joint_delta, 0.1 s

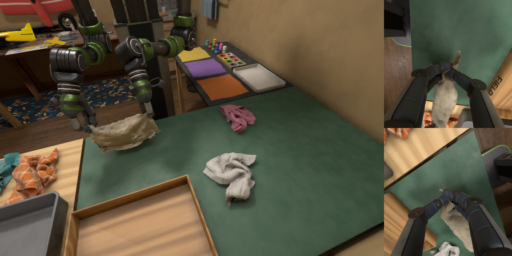R joints 9 -15 121 -11 -67 -164, 420 -293 162, 0 0 -100, -91 41 0, 0, tips 0 -6 145, 12 -1 145, -12 6 147. L joints -48 3 103 -32 -81 -128, 420 -67 161, 0 0 -100, 99 11 0, 0, tips 0 3 144, 12 -3 146, -12 -7 148. Torso joints 737. Base. Camera 985 -63 600, -69 21 -70, 32 95 -4

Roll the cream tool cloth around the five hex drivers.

R520502499510501487500t500527484i500483490m500476487 L489511488497497506500t500476484i500520489m500524487 B500500500
